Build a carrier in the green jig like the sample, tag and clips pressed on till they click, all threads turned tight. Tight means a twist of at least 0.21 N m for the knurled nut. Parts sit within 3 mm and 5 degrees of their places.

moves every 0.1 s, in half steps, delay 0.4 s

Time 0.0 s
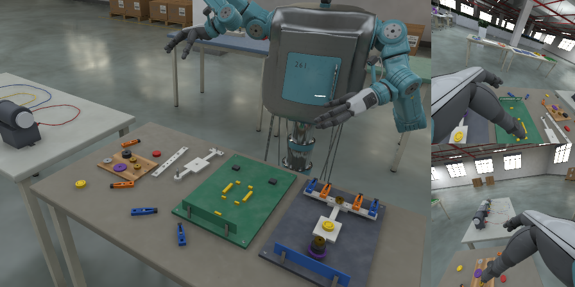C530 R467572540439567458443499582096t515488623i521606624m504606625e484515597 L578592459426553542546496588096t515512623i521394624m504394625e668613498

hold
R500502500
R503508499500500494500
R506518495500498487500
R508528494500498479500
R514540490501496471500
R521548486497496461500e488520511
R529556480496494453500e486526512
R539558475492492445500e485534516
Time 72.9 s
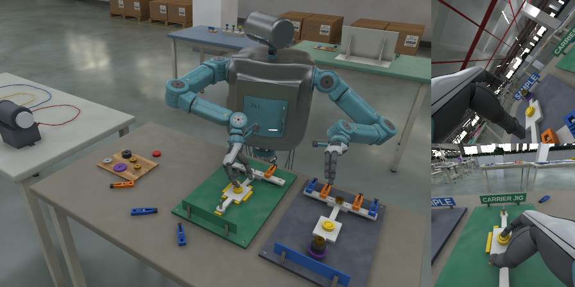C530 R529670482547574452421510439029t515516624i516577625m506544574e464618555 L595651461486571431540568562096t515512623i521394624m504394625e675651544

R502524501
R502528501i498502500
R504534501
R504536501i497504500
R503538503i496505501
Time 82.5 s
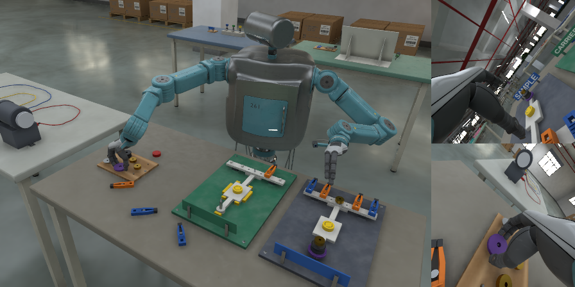C530 R411676514500600500420500561045t515515624i524575626m506575625e449617570 L595651461486571431540568562096t515512623i521394624m504394625e675651544

R579460462467452538500
R593468451466442542500
R603474446468434542500e496498507
R608480443474434542500e505498491
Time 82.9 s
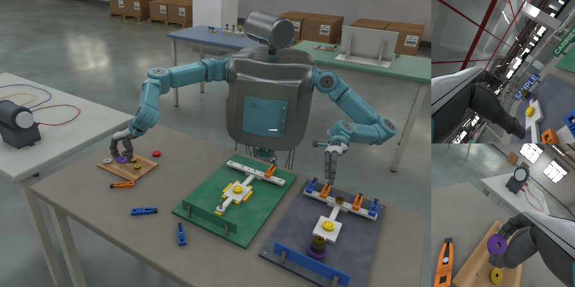C530 R418663510486598484411494546045t515515624i524575626m506575625e442611580 L595651461486571431540568561096t515512623i521394624m504394625e675651544

R608484441481436540500e514500475
R607490439491436535500e518500470
R605492438500438534500e518496470
R604492436508438530500e523488465
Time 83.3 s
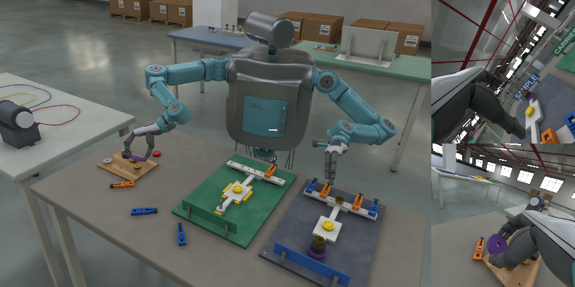C530 R437656499471583452404472508045t515515624i524575626m506575625e441611581 L595651461486571431540568562096t515512623i521394624m504394625e675651544

R604494434517438526500e525478466
R602496433526436525500e527470467
R601498431537436522500e535458463
R599504430546434521500e548452454
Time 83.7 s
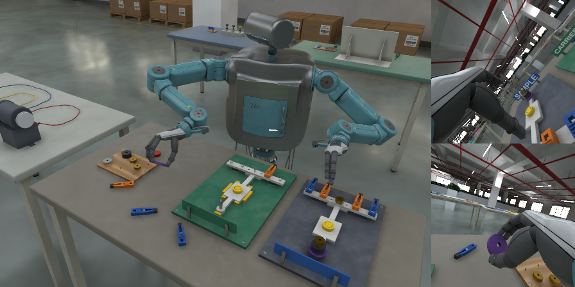C530 R460653485477573436421448468045t515515624i524575626m506575625e445609574 L595651461486571431540568562096t515512623i521394624m504394625e675651544

R592502434550438515500e559444451
R575502446545448510500e562448456
R563502453542456507500e566466456
R555506456541462504500e566494456
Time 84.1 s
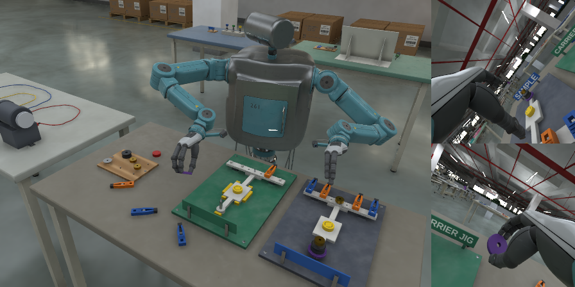C530 R483653471492584447456449427045t515515624i524575626m506575625e453601566 L595651461486571431540568562096t515512623i521394624m504394625e675651544

R553508458537464503500e570520450
R550514461537466503500
R537526476529474501500
R520536489515484498500
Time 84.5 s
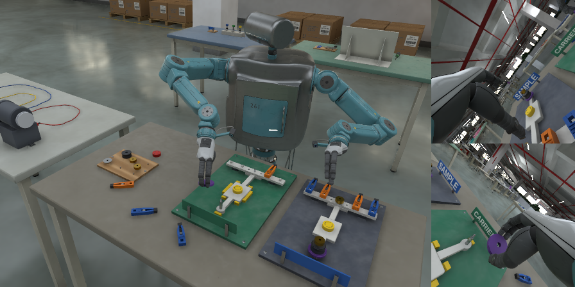C530 R499655461499597476491476403045t515515624i524575626m506575625e467595555 L595651461486571431540568562096t515512623i521394624m504394625e675651544

R503530497
hold
R500502500
hold
